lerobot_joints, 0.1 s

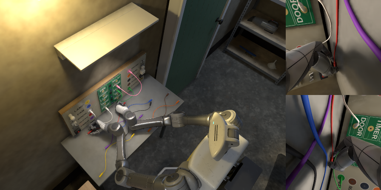R joints 43 2 -52 52 -33 -64 22, 780 -62 11, 44 -74 -50, 86 51 0, 9, tips 16 32 134, 16 69 136, 6 47 80, -11 43 71. L joints 37 22 -51 66 -26 -64 23, 778 265 11, 33 80 -50, -92 38 0, 9, tips 16 -32 134, 16 -68 135, 7 -47 80, -11 -43 72. Torso joints 810. Base. Camera 113 529 1492, 35 -43 -83, -72 -69 6
{"right_j1.pos": 43.2, "right_j2.pos": 2.1, "right_j3.pos": -52.4, "right_j4.pos": 51.6, "right_j5.pos": -33.1, "right_j6.pos": -63.7, "right_j7.pos": 22.3, "right_grip.pos": 9, "right_thumb_x.pos": 15.6, "right_thumb_y.pos": 32.4, "right_thumb_z.pos": 134.2, "right_index_x.pos": 16.3, "right_index_y.pos": 68.5, "right_index_z.pos": 135.6, "right_middle_x.pos": 6.3, "right_middle_y.pos": 47.0, "right_middle_z.pos": 80.3, "right_ring_x.pos": -10.7, "right_ring_y.pos": 43.5, "right_ring_z.pos": 71.3, "left_j1.pos": 37.2, "left_j2.pos": 22.0, "left_j3.pos": -50.8, "left_j4.pos": 66.1, "left_j5.pos": -26.2, "left_j6.pos": -64.3, "left_j7.pos": 22.5, "left_grip.pos": 9, "left_thumb_x.pos": 15.6, "left_thumb_y.pos": -32.4, "left_thumb_z.pos": 134.1, "left_index_x.pos": 16.4, "left_index_y.pos": -68.2, "left_index_z.pos": 135.5, "left_middle_x.pos": 6.9, "left_middle_y.pos": -47.0, "left_middle_z.pos": 80.2, "left_ring_x.pos": -10.9, "left_ring_y.pos": -43.3, "left_ring_z.pos": 71.5, "t1.pos": 809.5, "forward.pos": 0.0, "left.pos": 0.0, "turn_left.pos": 0.0}

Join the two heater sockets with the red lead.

{"right_j1.pos": 43.3, "right_j2.pos": 2.0, "right_j3.pos": -52.4, "right_j4.pos": 51.3, "right_j5.pos": -32.9, "right_j6.pos": -63.5, "right_j7.pos": 22.2, "right_grip.pos": 6, "right_thumb_x.pos": 16.1, "right_thumb_y.pos": 35.4, "right_thumb_z.pos": 134.2, "right_index_x.pos": 16.8, "right_index_y.pos": 65.0, "right_index_z.pos": 135.6, "right_middle_x.pos": 6.2, "right_middle_y.pos": 47.2, "right_middle_z.pos": 79.6, "right_ring_x.pos": -10.7, "right_ring_y.pos": 43.4, "right_ring_z.pos": 71.0, "left_j1.pos": 37.2, "left_j2.pos": 21.9, "left_j3.pos": -50.9, "left_j4.pos": 65.9, "left_j5.pos": -26.0, "left_j6.pos": -64.2, "left_j7.pos": 22.4, "left_grip.pos": 5, "left_thumb_x.pos": 16.1, "left_thumb_y.pos": -35.9, "left_thumb_z.pos": 134.1, "left_index_x.pos": 16.9, "left_index_y.pos": -64.7, "left_index_z.pos": 135.5, "left_middle_x.pos": 6.8, "left_middle_y.pos": -47.0, "left_middle_z.pos": 79.7, "left_ring_x.pos": -10.9, "left_ring_y.pos": -43.2, "left_ring_z.pos": 71.2, "t1.pos": 809.2, "forward.pos": 0.0, "left.pos": 0.0, "turn_left.pos": 0.0}
